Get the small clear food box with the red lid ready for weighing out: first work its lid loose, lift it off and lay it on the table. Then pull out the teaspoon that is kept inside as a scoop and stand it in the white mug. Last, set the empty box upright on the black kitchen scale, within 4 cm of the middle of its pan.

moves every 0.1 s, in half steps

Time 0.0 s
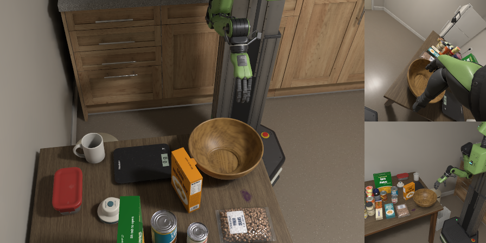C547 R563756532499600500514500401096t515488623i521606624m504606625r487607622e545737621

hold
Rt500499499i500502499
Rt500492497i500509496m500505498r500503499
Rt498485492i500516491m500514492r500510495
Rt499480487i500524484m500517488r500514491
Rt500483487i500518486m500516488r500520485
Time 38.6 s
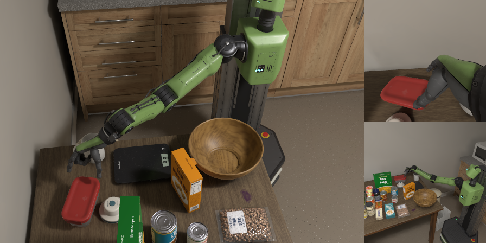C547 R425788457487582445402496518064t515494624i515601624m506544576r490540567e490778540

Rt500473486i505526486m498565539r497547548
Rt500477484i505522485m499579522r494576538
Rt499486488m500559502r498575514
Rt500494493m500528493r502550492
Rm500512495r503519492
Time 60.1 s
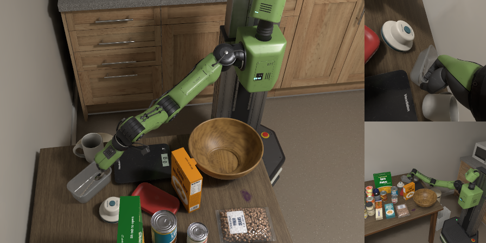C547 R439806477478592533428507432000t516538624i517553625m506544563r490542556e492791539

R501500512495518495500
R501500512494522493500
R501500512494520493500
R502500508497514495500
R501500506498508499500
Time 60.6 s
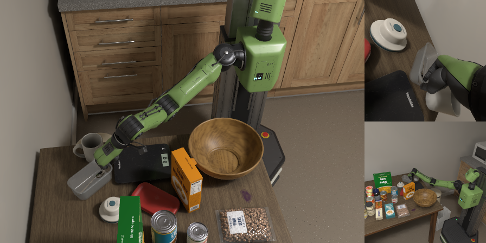C547 R440806479487594531418507443000t515538624i517553625m506544563r490542556e491791539

hold
hold
R500502500501500498500
hold
hold
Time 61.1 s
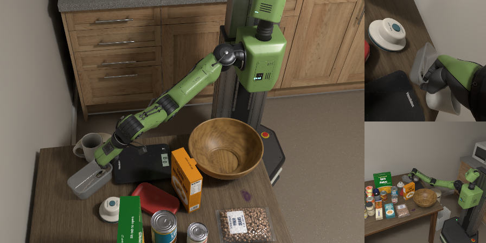C547 R440806479488595530417507444000t515538624i517553625m506544563r490542556e491791539

R500498500500502500500t501518493i503482493m500501499r500501500
R499498502498504499500t501520492i503481492
R499496502498506499500t502520492i504480491
R499496502496508499500
R499496502496508499500
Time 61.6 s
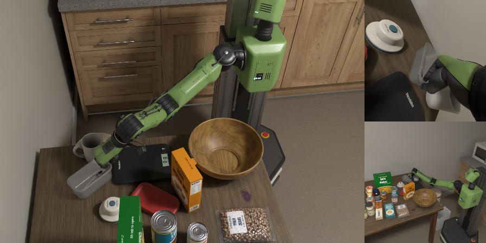C547 R440806479489595528415506447000t514538624i516552625m506545562r490543556e491791540

R499498502496510499500
R499500502496510499500
R499504502498508499500
R497506503500506498500
R497506503500504500500
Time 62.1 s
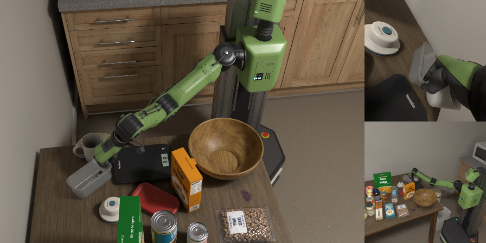C547 R439806479491596525412504453000t514538624i517552625m506545562r490543556e490791540

R499504502500504500500
hold
hold
R497502497500500498500t505520492
R496502491497500497500
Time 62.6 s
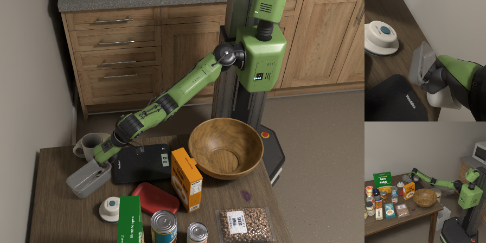C547 R439806479491597524411503454000t514538624i517552625m506545562r490543556e490791540

R497502488497500497500
R498502492497500497500
R502500501501502498500
R507502511504500501500
R507502513507500502500
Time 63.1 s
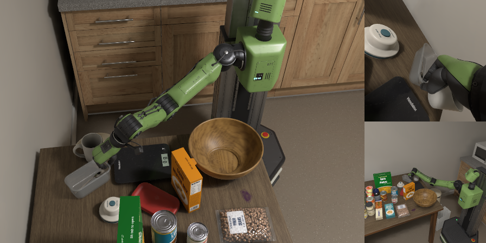C547 R439806478491597523411503454000t516538624i517552625m506545562r490543556e491791540

R505502513506500500500
hold
hold
hold
Rt501510496i502490496
Rt500501500i500499500
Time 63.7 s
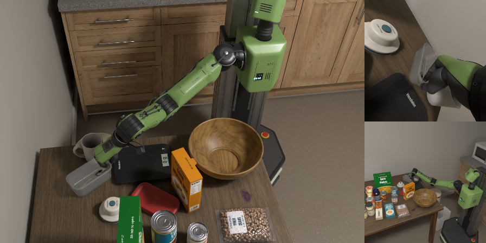C547 R440806480491596525411504454000t515537624i517552625m506545562r490543556e490791541

Rt500499500i500502500
Rt500498500i499503500
Rt500497499i499503499
Rt500493500i499509500m500500502r500499502
Rt500492500i499510500m500497504r500498506
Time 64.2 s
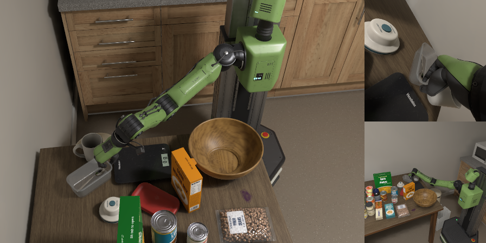C547 R440806480491596526411504454006t515531624i516559625m506545563r490543557e490791540

Rt500495500i499507500m500498508r500497507
Rt500499500m500499504r500498506
Rt500502500m500500503r500499504
Rm500500502r500500503
hold
Rm500500502
Rm500500502
Rm500500502
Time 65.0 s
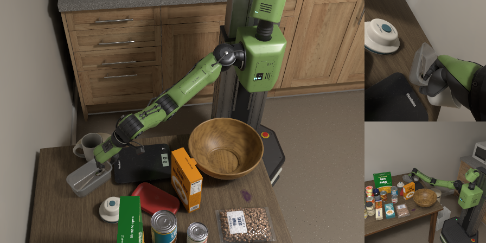C547 R440806480491596526411504454009t515530624i515564625m506543572r490540566e490791540

Rm500500502
R500498500t500494500i500506500m500500502
R501484498498498500500t500487500i500513500
R503466495494498500500m500501502
R500456492490496502500
R493456489490496509500
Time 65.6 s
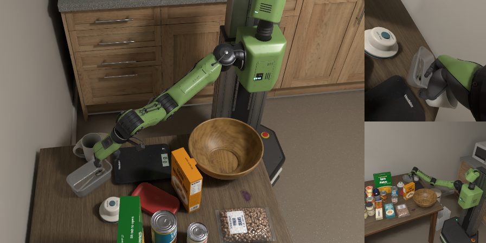C547 R440801479490597522412502452027t515518624i515576625m507543574r490540566e490789540

R478468487485496522500
R466480486478494536500
R464486480474490546500
R467482477471486549500
R473478476471482549500
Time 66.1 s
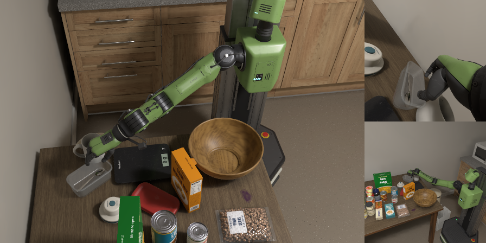C547 R431794474459591501421465449029t515517624i515577625m507544575r490540566e484795549

R478484477470478545500
R477492475471472540500
R476496477474464535500
R472500478478460528500
R468502481486458518500
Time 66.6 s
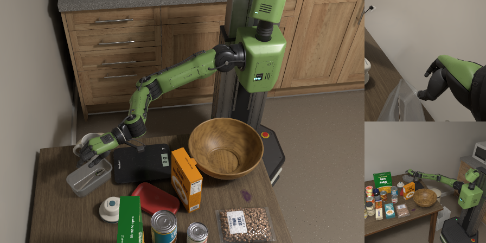C547 R423791467435568466455429446029t515517624i515577625m507544575r490540566e472789570

R469502485492456508500
R474500486500456500500
R480496486506458492500
R483496490512460489500
R490496492517462487500
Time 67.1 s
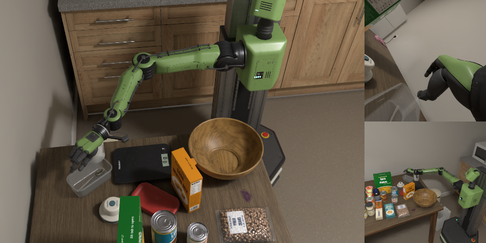C547 R417790462453568444478430432029t515517624i515577625m507544575r490540566e469764574

R498494499523464486500
R502496508529468484500
R506504517534472481500
R507508521543478481500
R512512524549486481500
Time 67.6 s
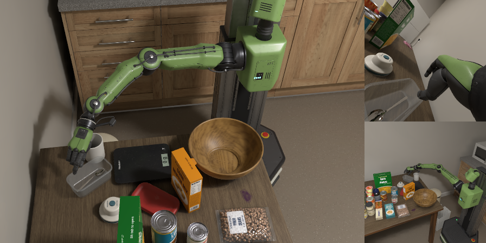C547 R418791466478588457491454412029t515517624i515577625m507544575r490540566e475751563

R520518515552496485500
R528524505551504489500
R530524497542508494500
R526522496528508497500
R516512498514504499500
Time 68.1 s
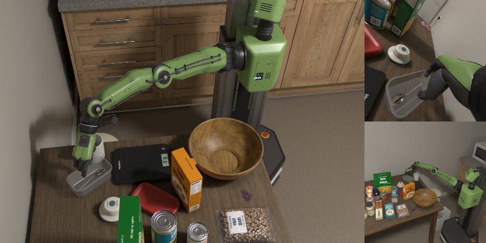C547 R425797468487599494486492401029t515517624i515577625m507544575r490540566e485754544

R506504500506502499500
hold
hold
R500504502503494503500t500504500i500498500
R501510506506490507500m500500499
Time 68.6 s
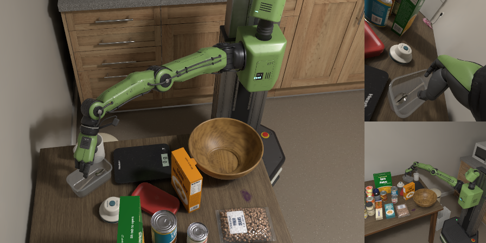C547 R425798468487599497486495401029t515517624i515577625m507544575r490540566e486755543

R501520506506488507500t500508500i500494500m500500498r500500498
R501528506506488507500t500500501i500500501m499500500r500500501
R501534504t500504500i500496500m499500500r500500499
R500538502t500498500i500499500m500500501r500500501
R500536500i500499500
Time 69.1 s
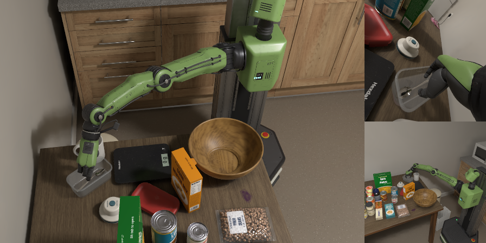C547 R425805470482598500494499400021t515522625i515573625m506544574r490540565e485756544

R500534500
R502530500
R502526500500500502500
R500522500
R500520500
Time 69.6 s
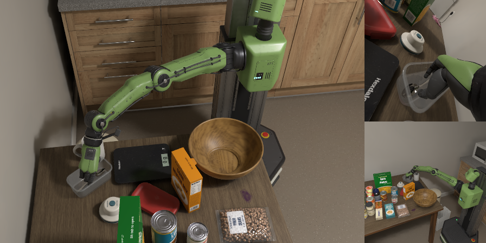C547 R425813470481598500494499400023t515521624i515573626m506544574r490540566e484756545

R500512502
R500504500500500500500
hold
hold
R500504500499492502500t501503501i500495500
R500502500500486506500t501504500
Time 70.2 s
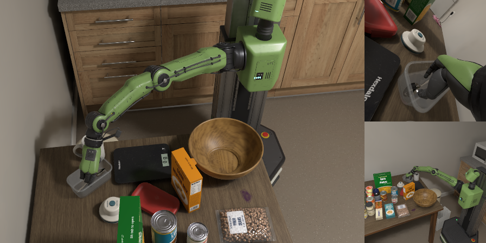C547 R426814470480598499496498400023t515520624i515572626m506544574r490540566e484756545

R500502502500482508500t500505500i500494500
R502502500500482510500t500505500i500495500
R502500500499480511500t500505500
R502498500499482511500t500504500
R500498502500488506500t500503499i500496499
